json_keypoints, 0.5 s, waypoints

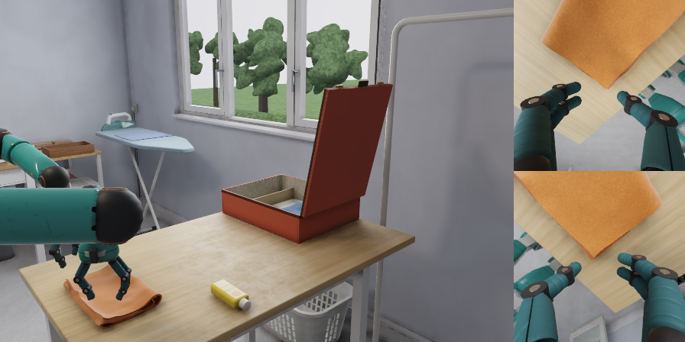R 379 -120 93, 4 0 -100, 81 -59 3, 52, tips 0 -35 145, 12 34 146, -12 34 147. L 381 143 93, 6 1 -100, -80 -60 -5, 52, tips 0 35 145, 12 -34 146, -12 -34 146. Base. Camera 57 -1058 624, 63 74 -25, 76 -65 -1
{"right": {"points": [373.2, -120.7, 212.5, 349.5, -99.2, 91.4, 407.5, -141.6, 93.9], "thumb": [0.0, -35.1, 145.5], "index": [11.5, 34.0, 146.5], "middle": [-11.5, 33.6, 146.6]}, "left": {"points": [373.8, 141.8, 212.6, 352.2, 121.4, 91.0, 409.5, 164.3, 94.7], "thumb": [0.0, 34.7, 145.3], "index": [11.5, -34.0, 146.2], "middle": [-11.5, -34.1, 146.4]}, "base": [0.0, 0.0, 0.000]}

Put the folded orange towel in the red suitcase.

{"right": {"points": [371.2, -94.8, 194.6, 339.5, -93.8, 73.3, 411.5, -96.1, 75.9], "thumb": [0.0, -35.6, 145.5], "index": [11.5, 34.3, 146.4]}, "left": {"points": [369.7, 117.5, 193.3, 340.2, 117.0, 71.4, 412.7, 119.8, 75.5], "thumb": [0.0, 35.6, 145.3], "index": [11.5, -34.2, 146.2], "middle": [-11.5, -34.3, 146.4]}}
